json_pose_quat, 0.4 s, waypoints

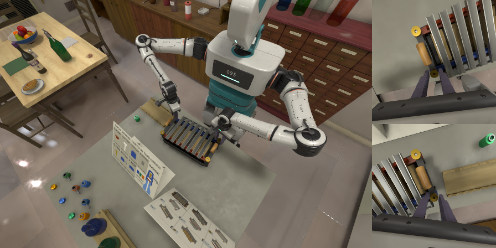R 341 -237 135, 0 0 -100, -46 -89 0, 32. L 327 89 136, 1 1 -100, -19 -98 -1, 32. Base. Camera 731 186 986, -39 -33 -86, -59 81 -5
{"right": {"position": [0.341, -0.237, 0.135], "rotation": [0.000, -0.972, 0.236, -0.001], "gripper": 0.032}, "left": {"position": [0.327, 0.089, 0.136], "rotation": [0.003, -0.995, 0.096, -0.005], "gripper": 0.032}, "base": [0.000, 0.000, 0.000]}

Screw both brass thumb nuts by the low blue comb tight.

{"right": {"position": [0.341, -0.237, 0.134], "rotation": [0.000, -0.978, -0.207, -0.001]}, "left": {"position": [0.326, 0.089, 0.136], "rotation": [0.001, -0.940, -0.340, -0.006]}}
